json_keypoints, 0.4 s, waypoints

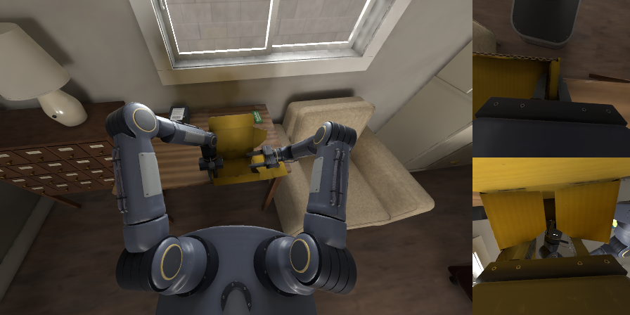R 500 -70 840, -13 98 -14, -99 -13 -1, 60. L 430 116 782, -34 -4 -94, -14 99 0, 16. Base. Head 0 54. Camera 45 0 1504, 58 0 -81, 0 -100 0
{"right": {"points": [515.3, -188.0, 856.4, 539.6, -65.0, 840.3, 460.7, -75.2, 839.9]}, "left": {"points": [470.4, 120.7, 895.1, 427.1, 133.3, 782.4, 432.1, 97.7, 782.3]}, "base": [0.0, 0.0, 0.000], "head": [-0.001, 0.950]}

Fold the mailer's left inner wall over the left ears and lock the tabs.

{"right": {"points": [513.4, -188.8, 851.6, 538.4, -66.1, 834.1, 459.0, -76.0, 834.2]}, "left": {"points": [471.5, 119.7, 897.7, 424.3, 131.8, 786.6, 429.2, 96.2, 786.5]}, "base": [0.2, 0.1, 0.000]}
